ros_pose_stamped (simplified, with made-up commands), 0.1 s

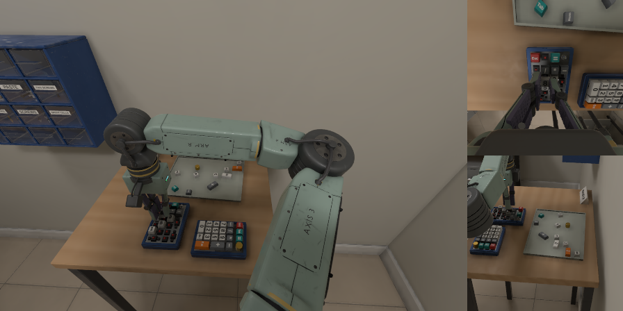R 585 153 66, 1 0 -100, -15 -99 0, 15. Base. Camera 242 -8 510, 78 -7 -62, -10 -100 0
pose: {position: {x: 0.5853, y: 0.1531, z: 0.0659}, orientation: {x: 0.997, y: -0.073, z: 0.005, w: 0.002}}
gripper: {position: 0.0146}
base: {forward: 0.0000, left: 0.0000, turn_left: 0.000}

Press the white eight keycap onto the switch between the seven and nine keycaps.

pose: {position: {x: 0.5852, y: 0.1530, z: 0.0646}, orientation: {x: 0.997, y: -0.073, z: 0.004, w: 0.001}}
gripper: {position: 0.0119}
base: {forward: 0.0001, left: 0.0001, turn_left: 0.000}
